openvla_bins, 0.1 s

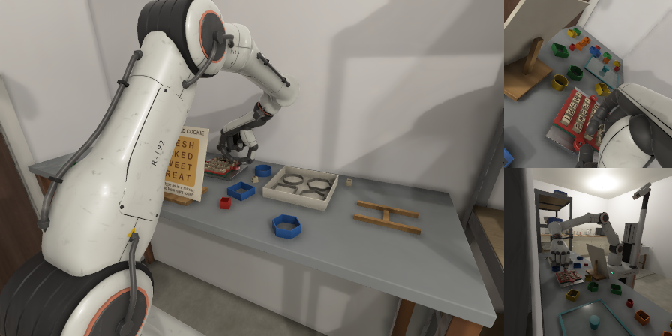R -52 -17 876, -4 91 42, -88 -23 42, 8, tips 24 45 154, 25 87 157, 9 63 93, -14 59 82, -32 58 74. Base. Camera 1189, -2 -92 -39

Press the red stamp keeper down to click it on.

126 123 127 128 128 128 49 127 124 129 127 132 128 128 128 131 128 127 133 128 129 127 128 128 128
